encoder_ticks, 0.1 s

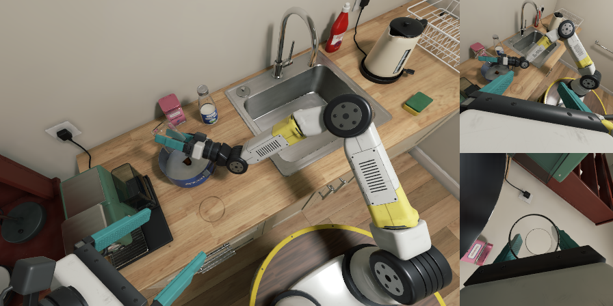R joints 8 59 42 104 -32 -56 21, 743 227 1104, 70 69 18, -58 41 70, 77. L joints -18 -23 -43 93 25 97 97, 353 272 1369, 33 -68 -66, -89 -45 2, 110. Camera 243 182 1759, 44 -15 -88, -47 -88 -8
2138,2719,2522,3229,1687,1414,2290,77,1841,1791,1562,3111,2337,3151,3150,110

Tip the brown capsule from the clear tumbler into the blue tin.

2134,2719,2518,3232,1689,1398,2275,62,1841,1791,1562,3111,2337,3151,3150,110
